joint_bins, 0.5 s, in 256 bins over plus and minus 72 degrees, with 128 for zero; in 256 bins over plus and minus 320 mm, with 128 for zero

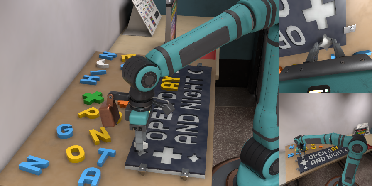R joints -35 -3 109 0 74 40, 512 319 54, 0 0 -100, 8 100 0, 41. Base. Camera 418 1253 718, 9 -88 -47, -99 -10 0

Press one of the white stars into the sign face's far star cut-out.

128 128 128 128 128 128 72 128 128 128
